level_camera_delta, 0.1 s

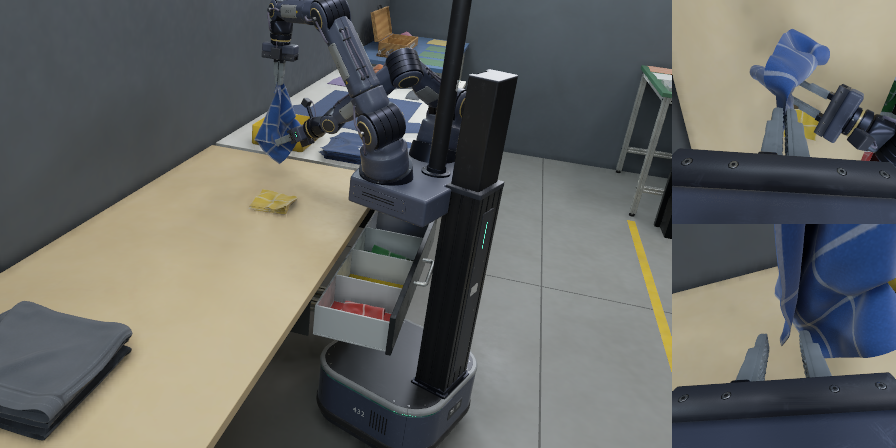R -125 674 2095, -73 50 47, 54 0 84, 33. L -150 485 2136, 0 100 0, 96 0 -30, 3. Base. Camera 1633, 3 42 91, 100 -8 0

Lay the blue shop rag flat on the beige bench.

R490506506500500500500 L500500500500500500502
